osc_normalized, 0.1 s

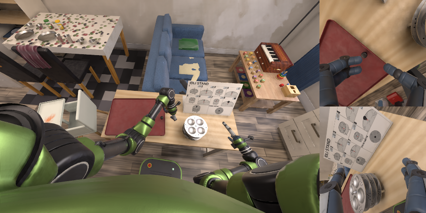R 413 -423 175, 80 20 -57, -36 -60 -71, 126, tips 0 -75 146, 12 74 147, -12 74 147. L 498 -7 142, 10 7 -99, -74 -66 -13, 42, tips 0 30 129, 12 -29 131, -12 -29 130. Base. Camera 98 7 971, 48 7 -87, 14 -99 0

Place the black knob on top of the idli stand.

[0.000, 0.000, 0.000, 0.000, 0.000, 0.000, -1.00, 0.000, 0.000, 0.000, 0.000, 0.000, 0.000, 0.000, 0.000, 0.000, 0.012, 0.068, -0.104, 0.008, 0.006, -0.052, 0.33, 0.000, 0.000, 0.000, 0.000, 0.000, 0.000, 0.000, 0.000, 0.000, 0.000, 0.000, 0.000]
